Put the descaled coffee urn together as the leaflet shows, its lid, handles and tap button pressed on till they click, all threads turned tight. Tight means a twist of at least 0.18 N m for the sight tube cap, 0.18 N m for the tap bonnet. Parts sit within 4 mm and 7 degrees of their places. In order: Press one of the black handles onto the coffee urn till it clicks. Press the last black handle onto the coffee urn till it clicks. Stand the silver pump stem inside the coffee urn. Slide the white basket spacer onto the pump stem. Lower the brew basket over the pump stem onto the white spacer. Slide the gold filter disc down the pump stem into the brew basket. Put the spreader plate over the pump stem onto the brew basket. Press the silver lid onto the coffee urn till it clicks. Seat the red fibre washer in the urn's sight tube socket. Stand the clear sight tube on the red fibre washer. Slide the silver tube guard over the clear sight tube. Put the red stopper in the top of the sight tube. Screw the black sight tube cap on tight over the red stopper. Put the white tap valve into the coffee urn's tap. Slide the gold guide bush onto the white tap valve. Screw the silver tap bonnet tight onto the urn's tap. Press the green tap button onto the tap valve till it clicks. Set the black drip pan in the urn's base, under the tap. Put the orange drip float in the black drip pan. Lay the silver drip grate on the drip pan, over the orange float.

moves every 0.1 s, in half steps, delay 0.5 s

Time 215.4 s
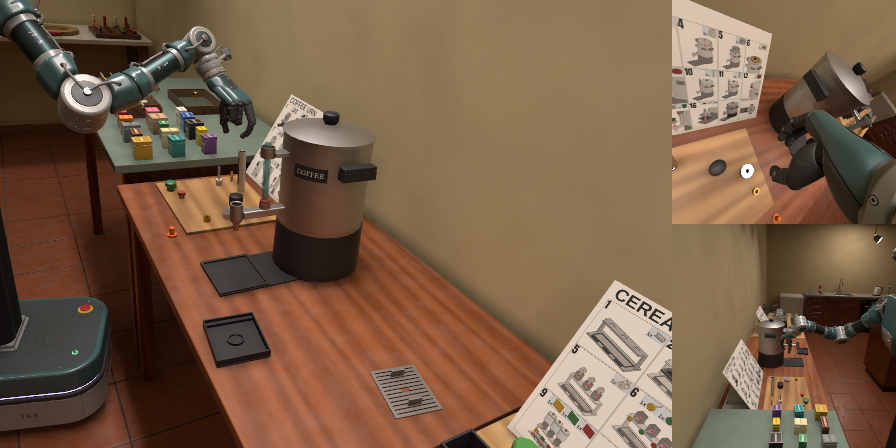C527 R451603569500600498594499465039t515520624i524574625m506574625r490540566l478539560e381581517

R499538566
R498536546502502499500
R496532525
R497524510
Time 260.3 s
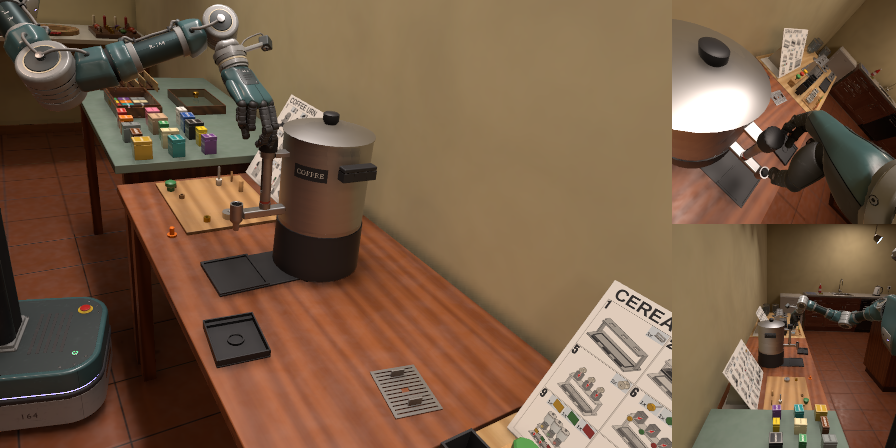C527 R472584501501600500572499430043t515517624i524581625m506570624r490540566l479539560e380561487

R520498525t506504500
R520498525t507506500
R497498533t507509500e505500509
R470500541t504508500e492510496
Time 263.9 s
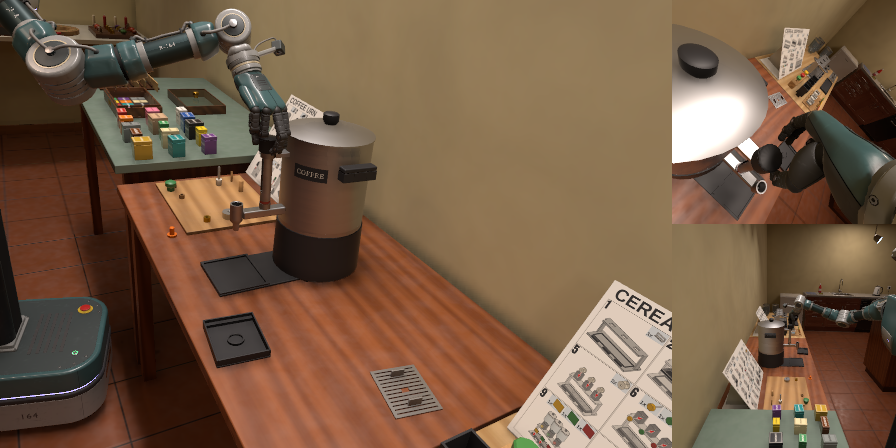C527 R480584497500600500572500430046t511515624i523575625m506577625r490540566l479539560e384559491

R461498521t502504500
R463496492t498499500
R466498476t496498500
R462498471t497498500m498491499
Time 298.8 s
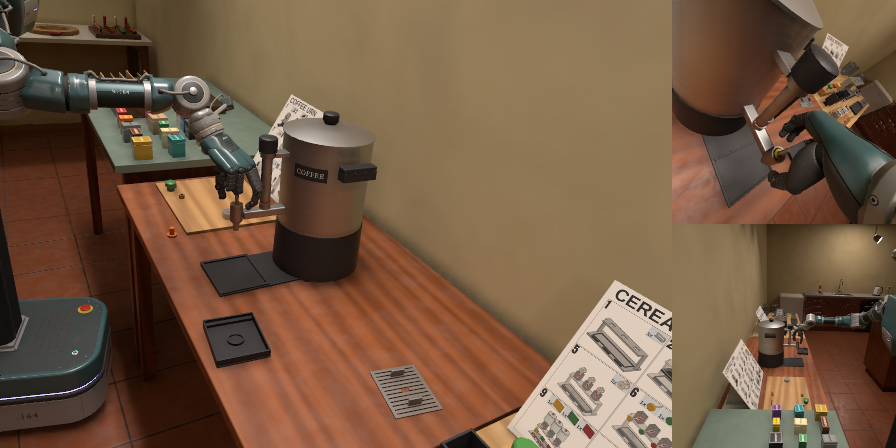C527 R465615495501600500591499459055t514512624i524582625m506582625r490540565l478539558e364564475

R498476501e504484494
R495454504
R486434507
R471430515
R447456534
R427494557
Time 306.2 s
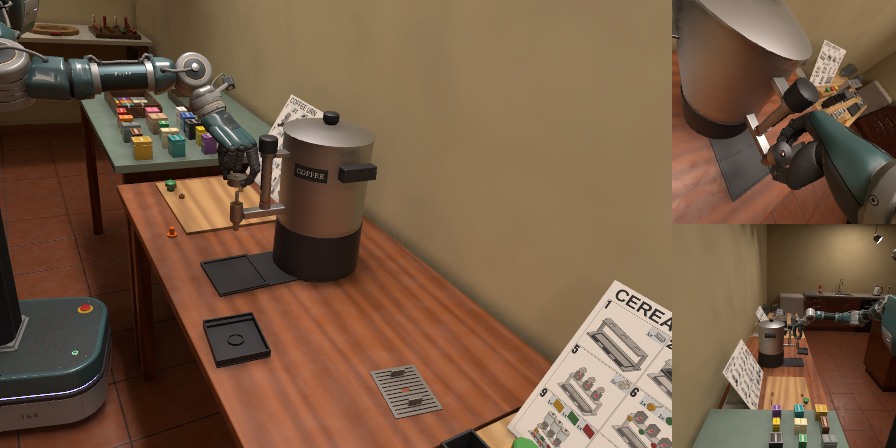C527 R465605498500600500591500459032t515522624i524569625m507570625r490543556l478542551e366560474

hold
hold
R499500503
R499504503
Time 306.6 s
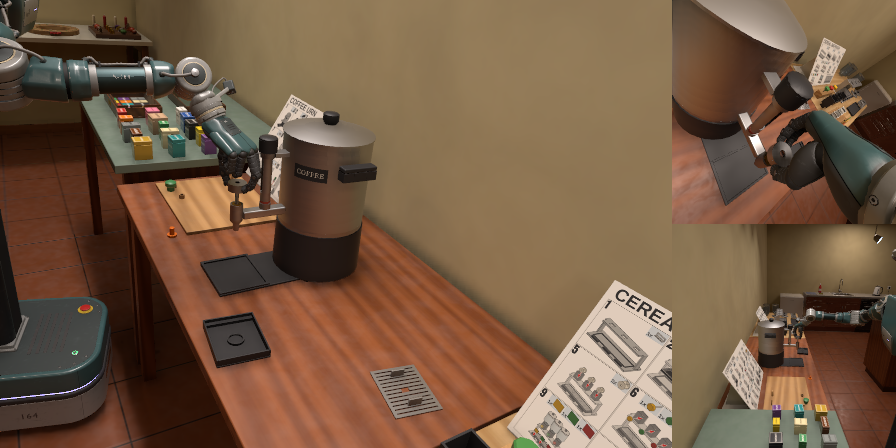C527 R466607495500600500591500459032t515522624i524569625m507570625r490543556l478542551e365559474

R498508501
R496508501
R496508501
R497508503
R496510501
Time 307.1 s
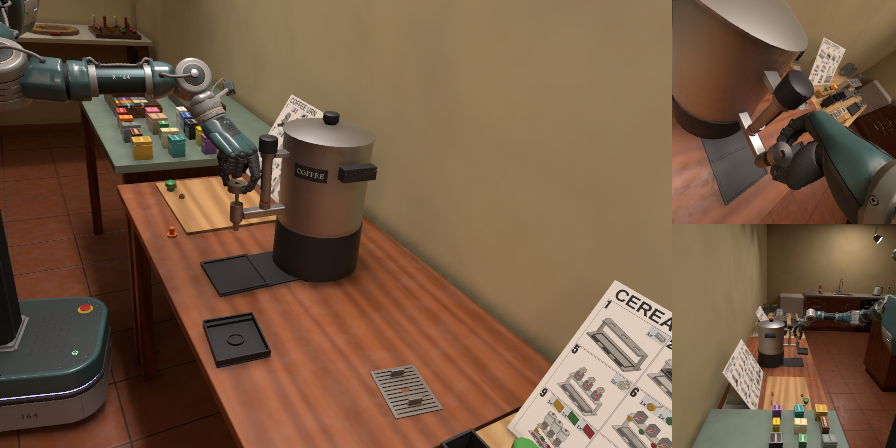C527 R465607495500600500591500459032t515522624i524569625m507570625r490543556l478542551e365559474

R496510501
R498508501
R498508501
R498508501
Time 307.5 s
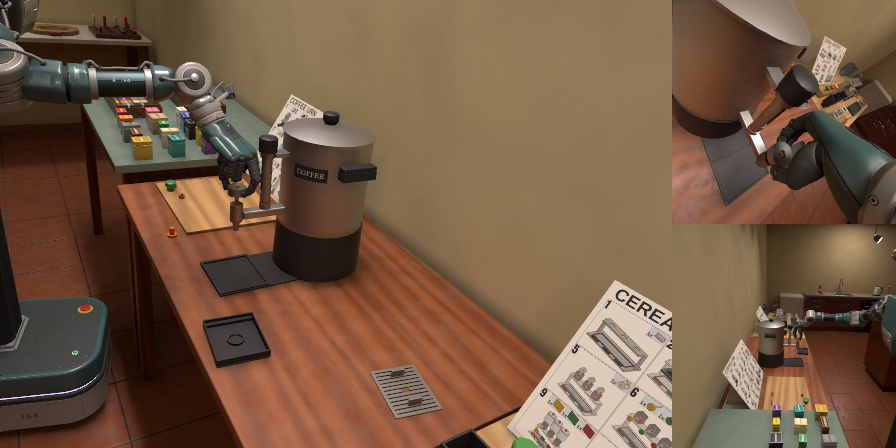C527 R465609495500600500591500459032t515522624i524569625m507570625r490543556l478542551e365560474

R496510501
R496510501
R496508501i500496499
R499508503
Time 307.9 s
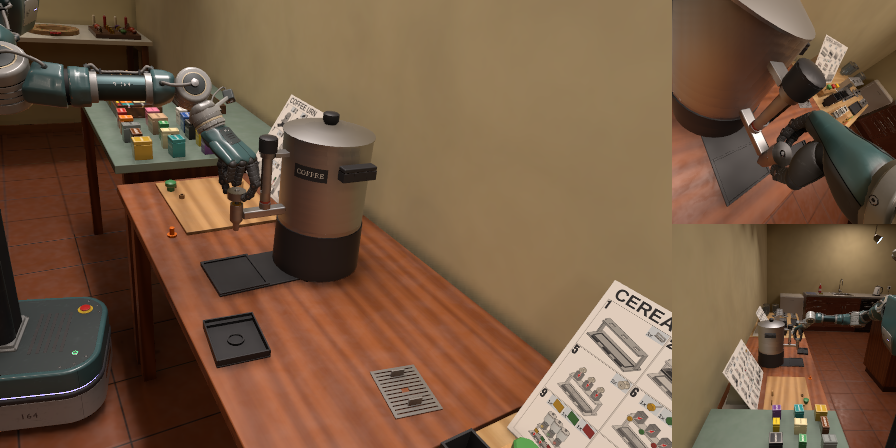C527 R466612495500600500591500459032t515522624i524569625m507570625r490543556l478542551e365561474

R499508503
R497508503
R496510501
hold
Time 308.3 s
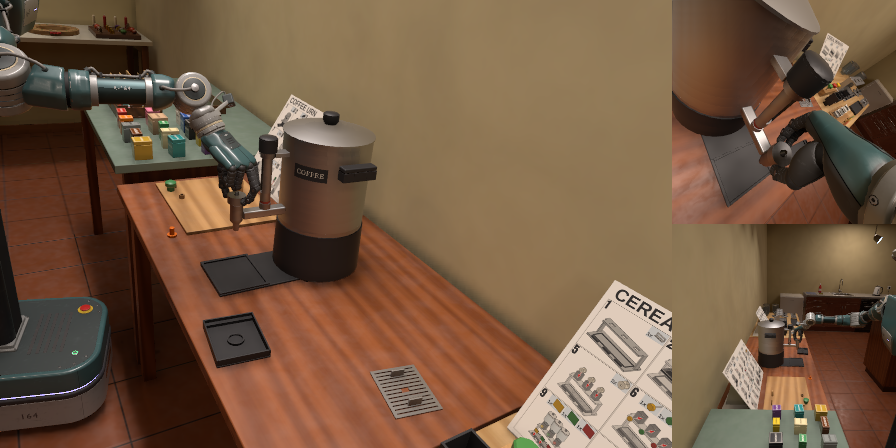C527 R465614495500600500591500459032t515522624i524569625m507570625r490543556l478542551e365562475

R496504501501500502500
Rt501512498i499495499m499493498
Rt501513498i499494499
Rt502514497m499492498
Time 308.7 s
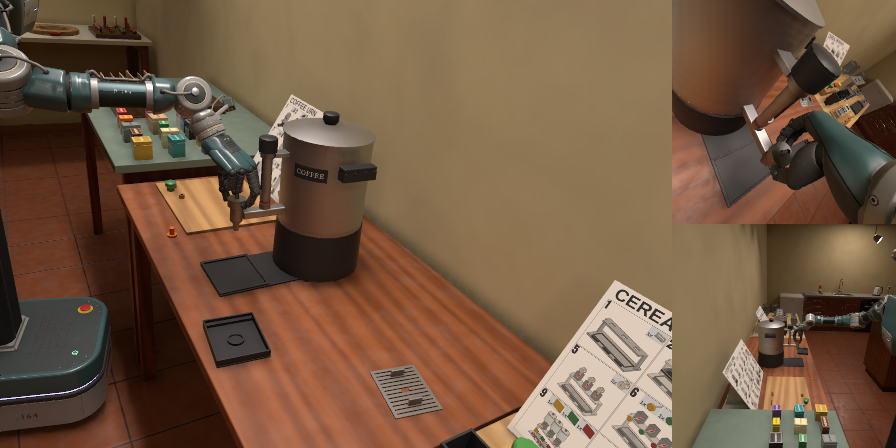C527 R466616495500600500591500459032t514522624i524569625m507570625r490543556l478542551e365563475

R496502501500500500500t501507499i500497500m500496499
R498498501t500500499i500501500m501500500
R504498499500494500500t500499500m501501500
R515498494499486498500t500499500i500502500m500502500
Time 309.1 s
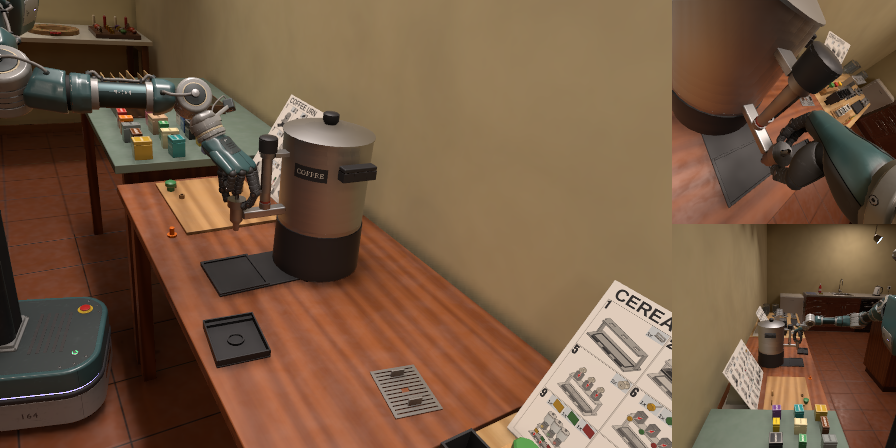C527 R466616495500600500591500459032t514522624i524569625m506570625r490543556l478542551e365563476

R521498499499484498500t500499500i500503500m500503500
R519498510t500501500i500504500m500504500
R500500523t500504500i500506500m500505500r500498504l500499503
R469500531m500504500
R454498519t502506500m500503500r500498507l501498506
R463496492t501502500r500500504l500499504
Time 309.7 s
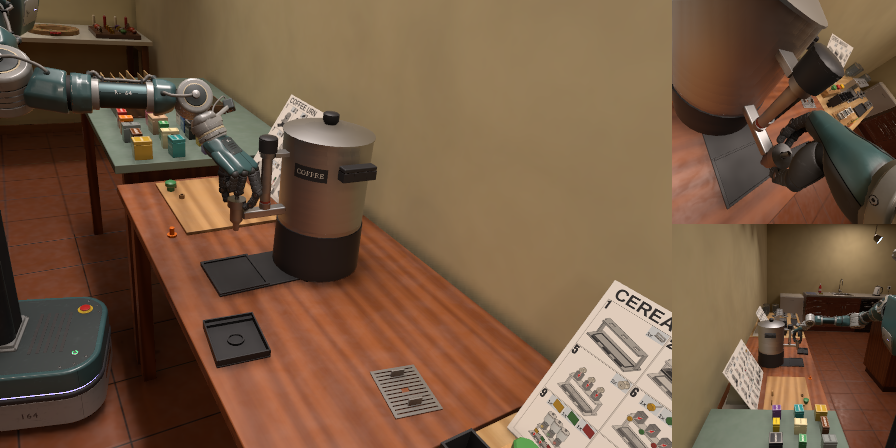C527 R467616495500600500593500463038t514516624i524569625m506570625r490543556l478542551e365563476

R477498472r500500504l500500503
R481498465m499493499r500500502l500500502e485474478
R476500464i499498500m499492499r500500502
R472498464i498494500r500500502
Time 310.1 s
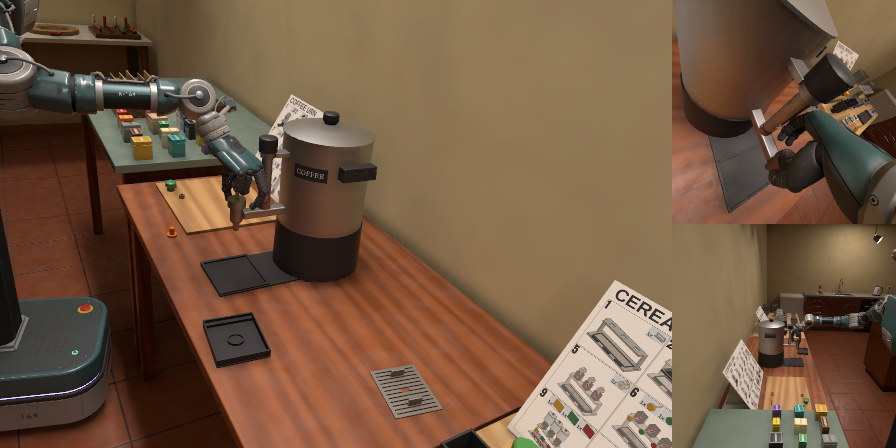C527 R467617498500600500594500467045t514515625i524575625m506576625r490542558l478541553e365563476

R495500470i498491500m500499500l501500501
R542498480i498491499m500501500r500499501
R563500498i500498499m500502500r500499501
R542500516i500501500l500499501
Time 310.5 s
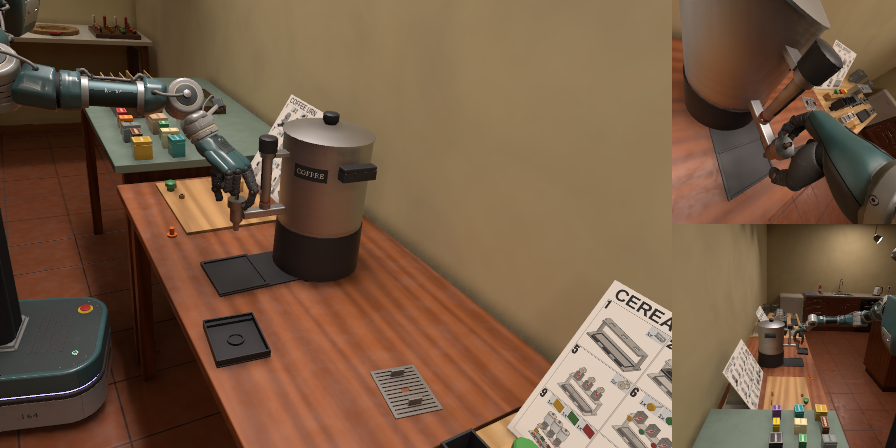C527 R462616495501600500595499467049t515517624i525582626m507580626r490541563l478540557e361560471

R512498526i501503500
R499496532
R502496535t506502500i500501500
R511496536t507504500
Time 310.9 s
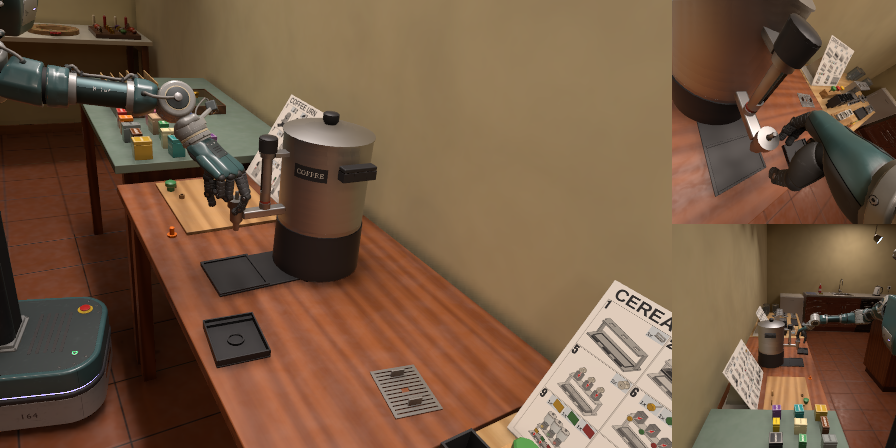C527 R463616488500600500594500467043t515517624i523575626m506575625r490541565l479540559e361558470

R500498534t508506500
R469498533t507510500
R452498515t504508499
R461496491t499501500
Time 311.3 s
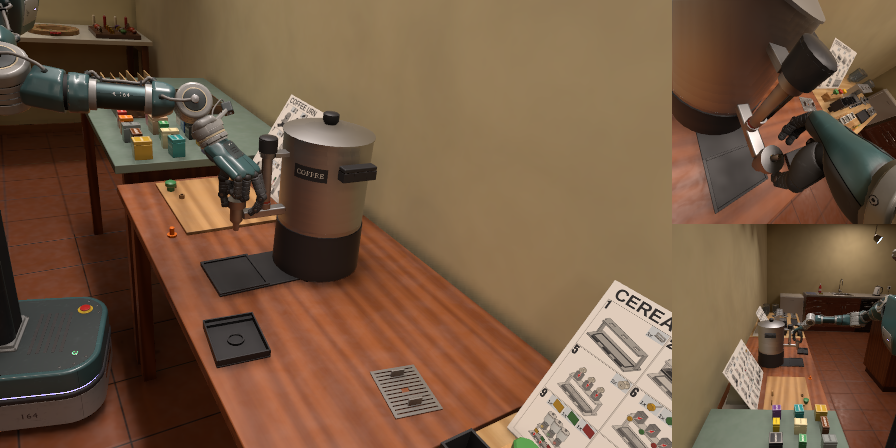C527 R468617491500600500594500467048t510514624i524577625m506577625r490540566l479539560e365561475

R476498470t497498500
R481500465m499493499
R476500464m500493499
R472500465i499494500m500495499
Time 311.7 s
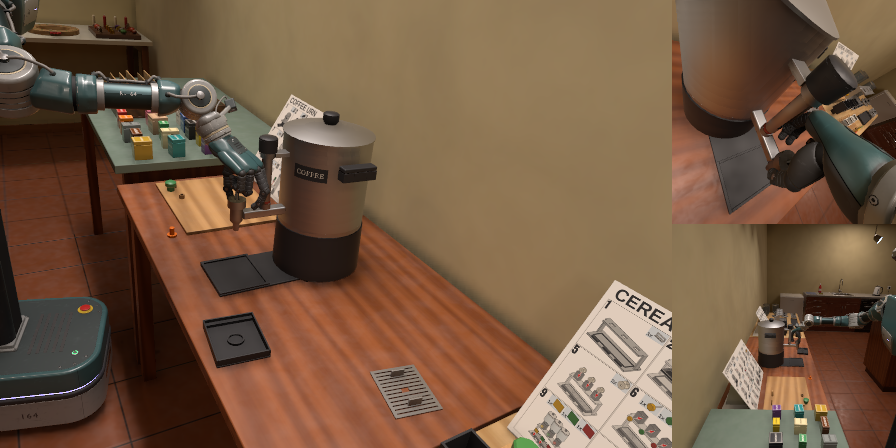C527 R467617499500600500594500467045t517517624i524577625m506577625r490540566l479539560e366563476

R495500470i499491500m500499500
R542500480i499491499m500501500
R563498498i500497500
R540500517i500501500
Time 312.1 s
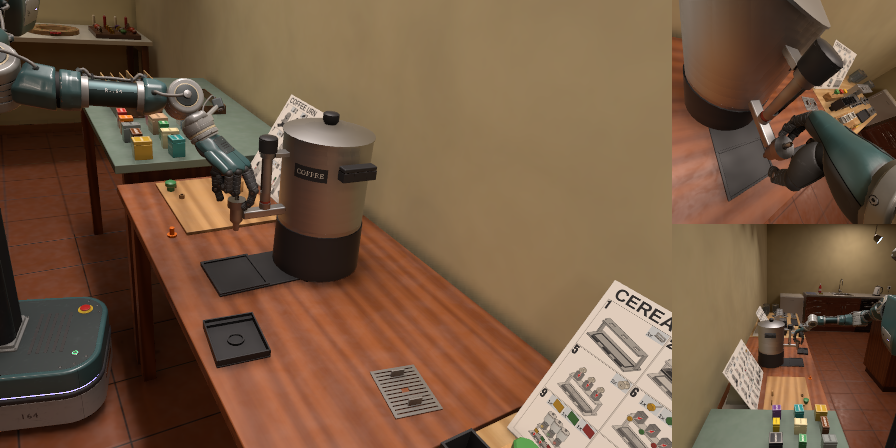C527 R462617495501600500595499467048t516518624i525582625m506580625r490540566l479539560e361560471

R512498526i500503500
R499496532i500502500
R504498535t506503500
R511498534t507505500
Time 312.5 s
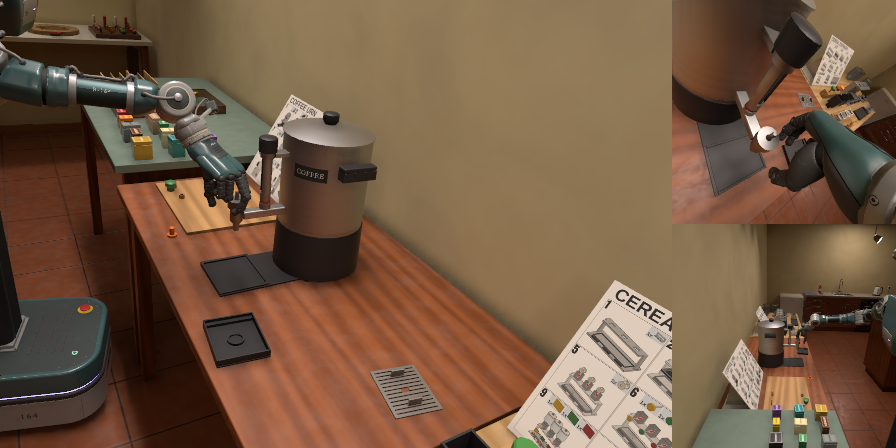C527 R463616488500600500594500467043t515517624i523575625m506575625r490540566l479539560e361559471

R498498535t508507500
R469498533t507510500
R453500517t503509500
R461498491t499501500
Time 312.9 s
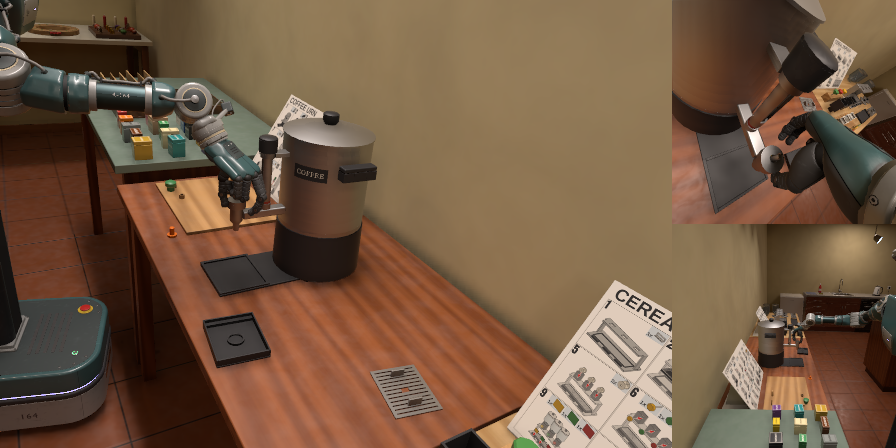C527 R468617491500600500594500467048t510513624i523576625m506577625r490540566l479539560e365562475

R476498470t497498500m500499500
R480498463m499494499e485476478
R476500464m499493499e485472476
R472500465i499494499m500494499
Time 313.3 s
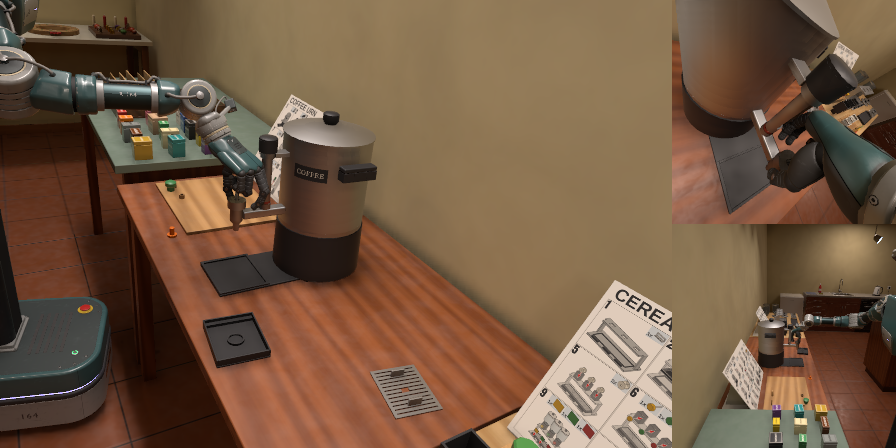C527 R467617499500600500594500467045t517517624i523577625m506577625r490540566l479539560e366564477

R496500472i499492499m500499500
R542498480i499491499m500501500
R563498496i500498500
R540500517i500501500
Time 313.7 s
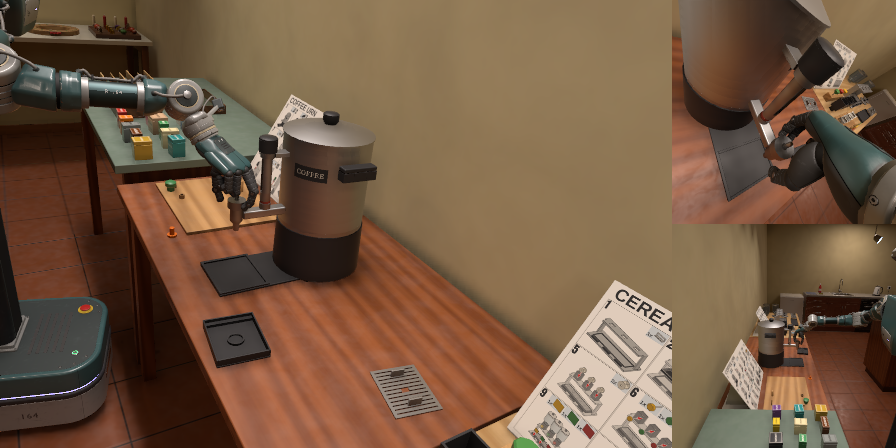C527 R462617495501600500595499467048t516518624i525582626m506580626r490540566l479539560e361560472

R510498528i500502501
R499496532
R504498533t506503500
R512498534t507504500
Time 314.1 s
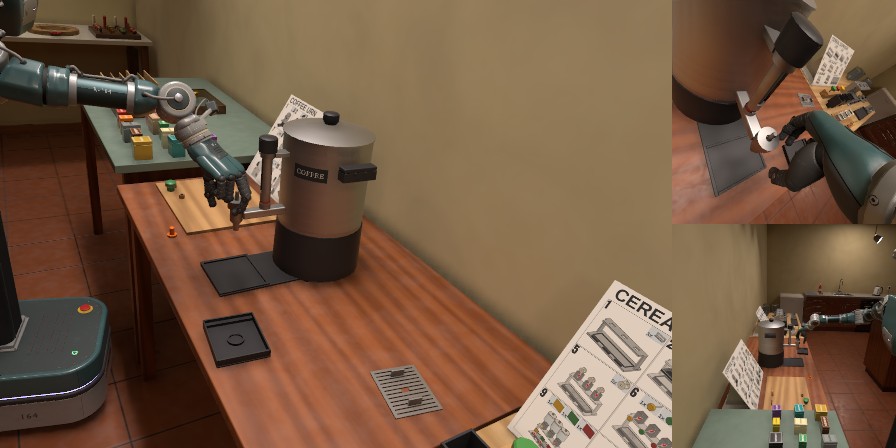C527 R463617488500600500594500467043t515517624i523575625m506575625r490540566l479539560e361558470

R500498534t508507501
R469498533t507510501
R453498517t504509500
R461498491t499501500
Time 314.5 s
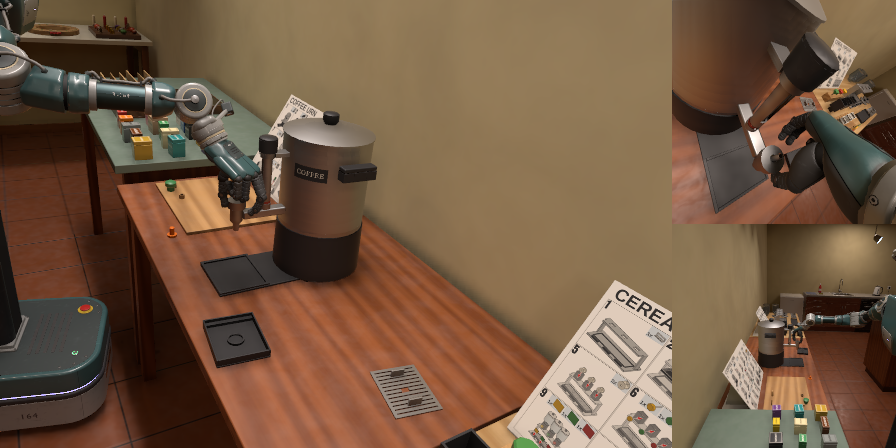C527 R468617491500600500594500467048t510513624i523576625m506577625r490540566l479539560e365562475

R477498472t497498500m500499500
R481500465t497497500m499494500
R481500471m500493499
hold
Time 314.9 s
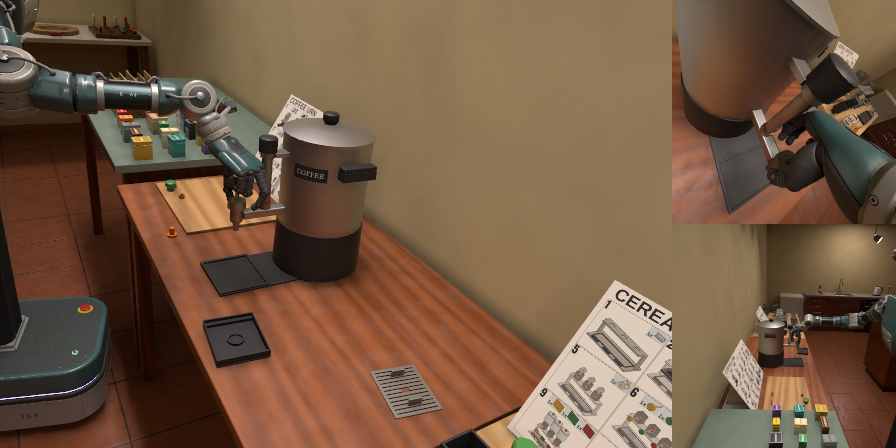C527 R469617498500600500594500467046t516515625i523576626m506577625r490540566l479539560e366563477

Ri499493499m500499500
Ri499492499m500501500
Ri499491499
R490498495i499490499m500501500
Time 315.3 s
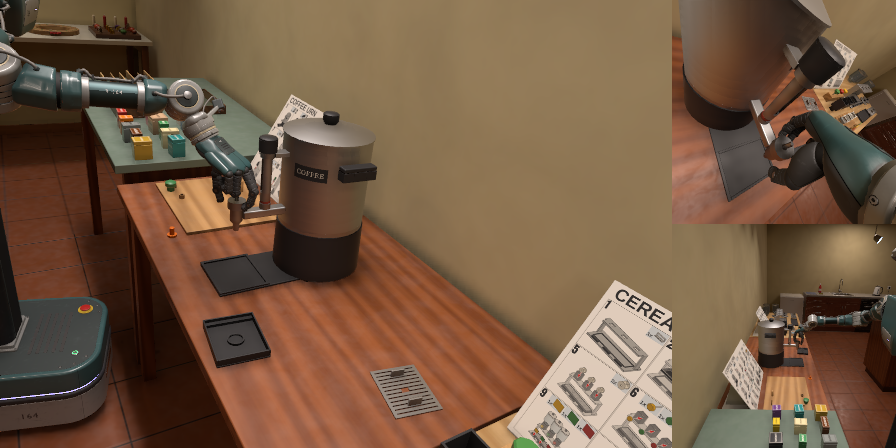C527 R463617495501600500595499467048t516518625i524581626m506580626r490540566l479539560e361560472

R481498483i499489499
R498498477i500488499
R540500481
R561500497500498500500i500496499
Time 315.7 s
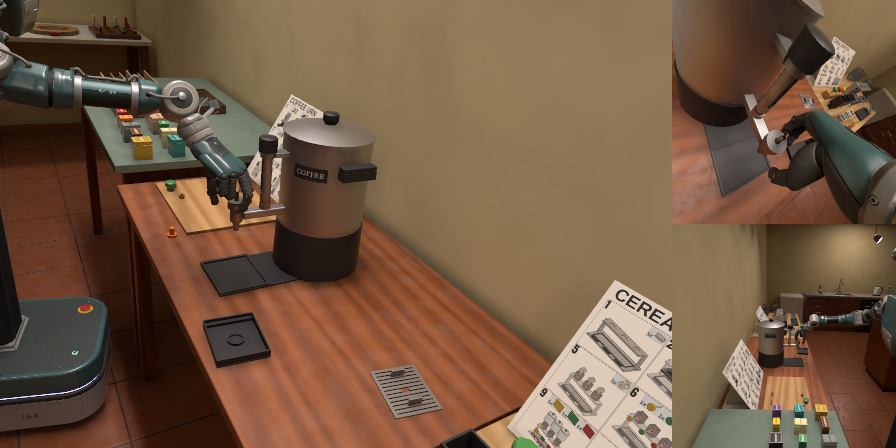C527 R461617492500600500594500467047t516517625i524582626m506576625r490540566l479539560e360559470

R540500515i500504500
R512498526i500506501
R499496532i500506501
R504498535t505503500
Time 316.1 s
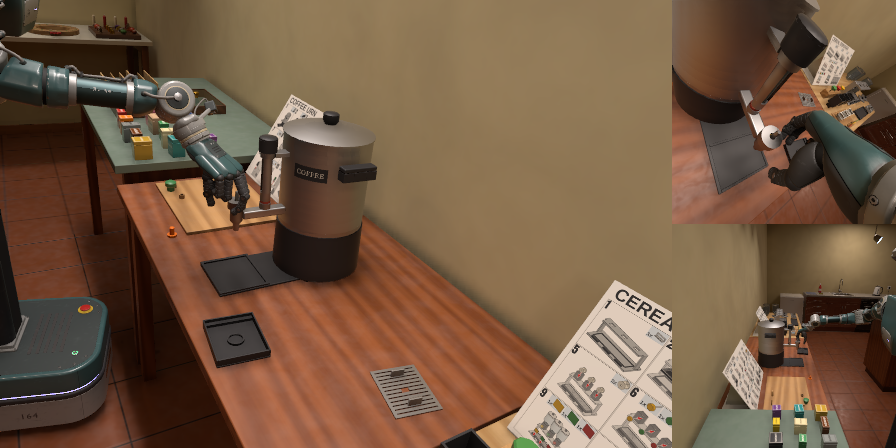C527 R460617489500600500594500467043t516517625i523574625m506576625r490540566l479539560e359557469

R511498536t507505500
R498498535t508507500
R469498533t507511499
R452498515t504509499
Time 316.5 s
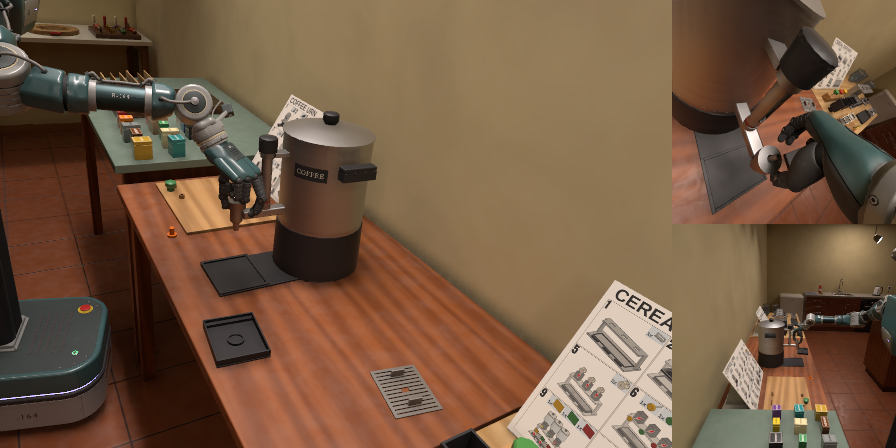C527 R468617490500600500595500468045t511514624i523574625m506576625r490540566l479539560e365562475

R461498491t499501500
R476498470t497498501
R481500465m499494499
R478500463t498498500m499493499
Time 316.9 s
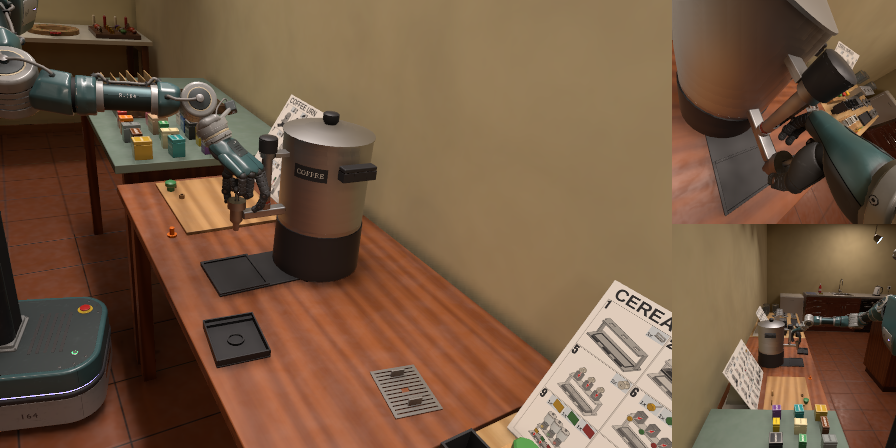C527 R469617497500600500595500468049t515512625i523577625m506576625r490540566l479539560e367564478

R472500465i499494500m500495499e483472476
R496498472i499492500m500499500
R542498480i500492499m500501500
R561500497i500498499
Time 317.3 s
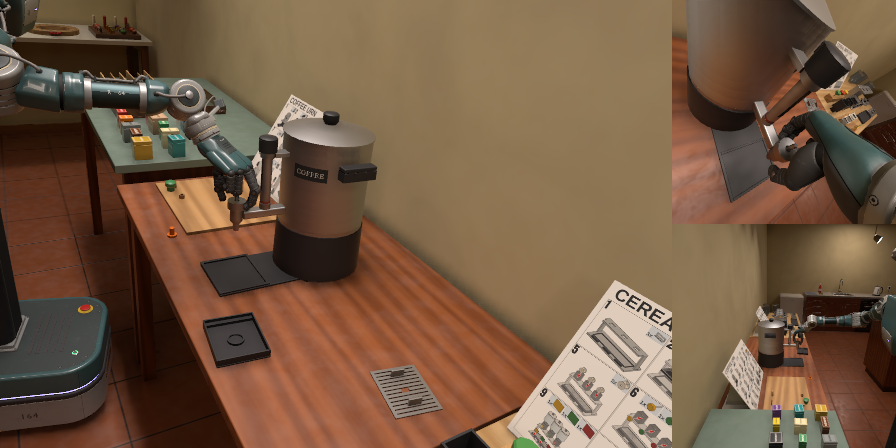C527 R463617497501600500595499468047t517519624i524579625m507582626r490540566l479539560e362561473

R540500517i500501500
R510498526
R499496532t503502500
R504498535t506503500i500501500
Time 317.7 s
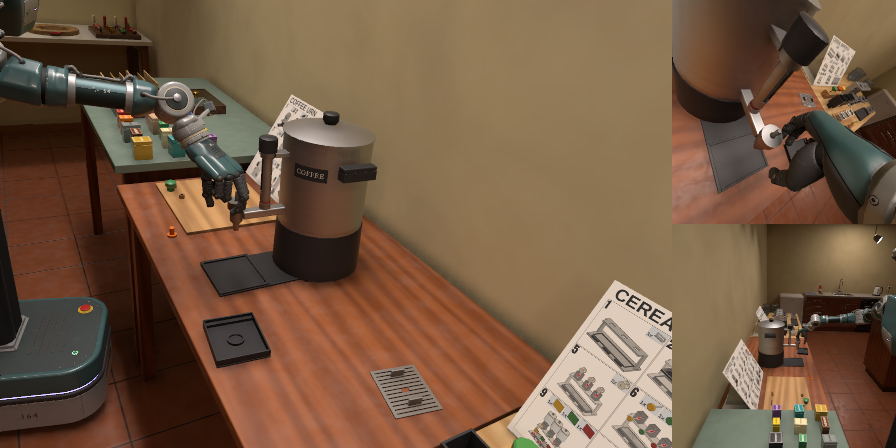C527 R460617489500600500595500468044t515517624i523577626m506575625r490540566l479539560e359557469

R512498534t507504500
R500498534t508507500
R469498533t508510500
R452498515t504509500
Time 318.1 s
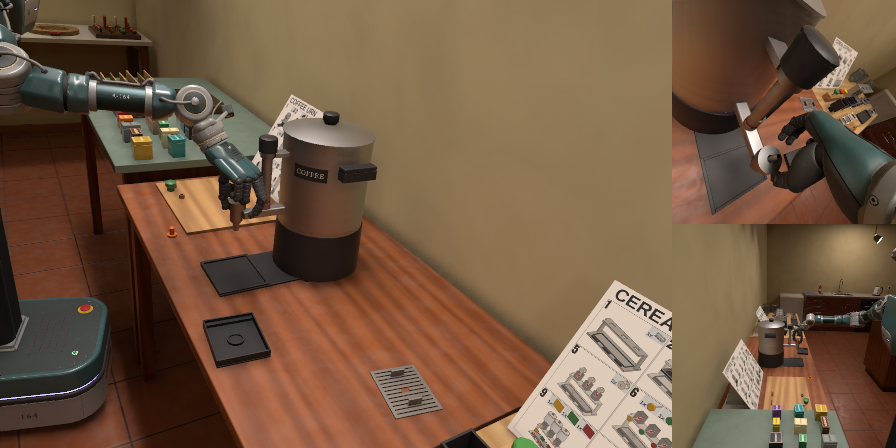C527 R468618490500600500595500468046t510515624i523576625m506577625r490540566l479539560e365561475

R461496491t499502500
R477496472t497499500
R481500465t497497500
R476500464m500493499
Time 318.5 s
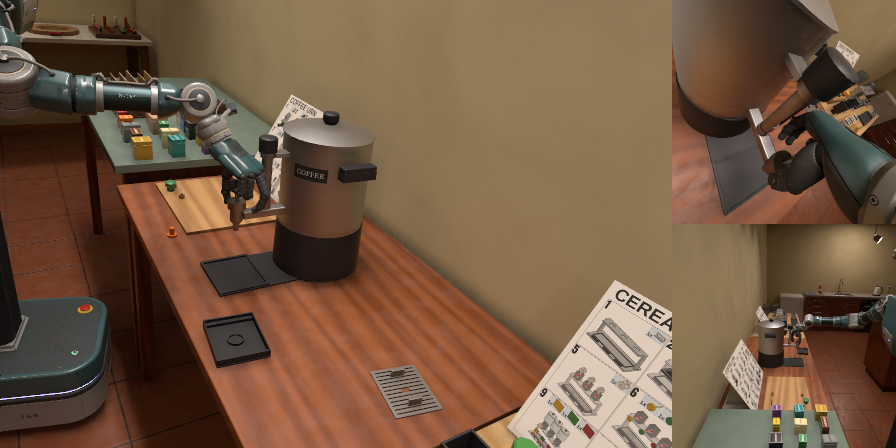C527 R469618497500600500595500468049t515512624i524577625m506577625r490540566l479539560e367564478

R472500465i499494500
R496500472i499492500m500499500
R542500480i499492499m500501500
R563498496i500498500
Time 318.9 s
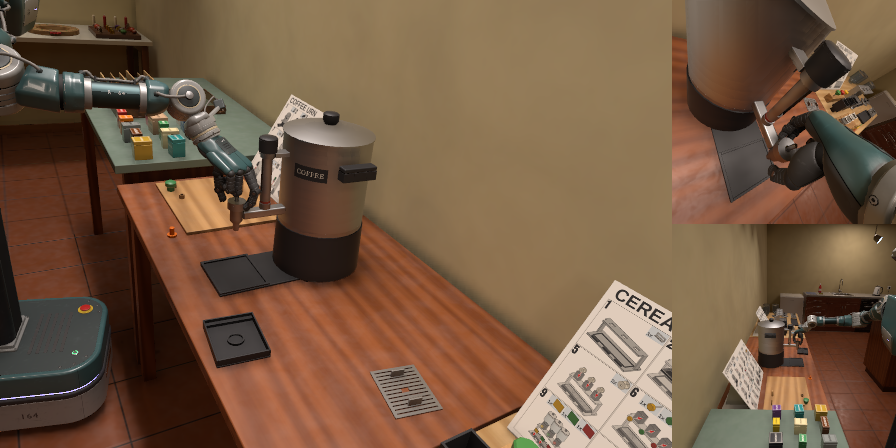C527 R463617497501600500595499468046t517519624i524579625m506582626r490540566l479539560e362561473

R540500517i500501500
R510498528
R499496532i500502500
R504496535
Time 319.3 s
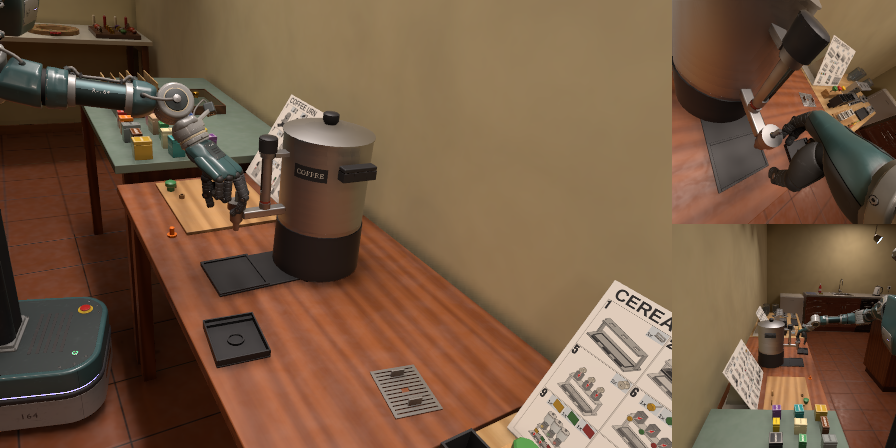C527 R460618489500600500595500468044t516517624i524577626m506575625r490540566l479539560e359558469

R512498534t506505500
R500498534t508507500
R469498533t508511500
R452498515t504510500
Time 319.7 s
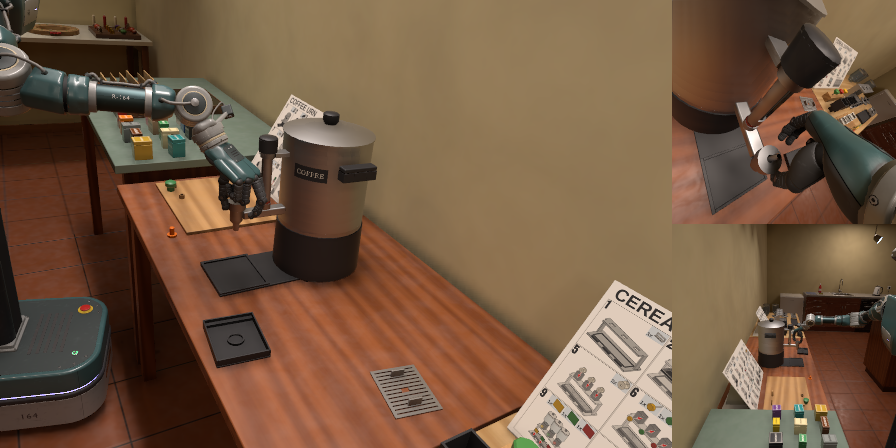C527 R468618490500600500595500468046t511514624i523576625m506576625r490540566l479539560e365562475

R461498491t499502500
R477498472t497498500m500499500e485478476
R481500465m499494499
R478500463i500497500m499493499
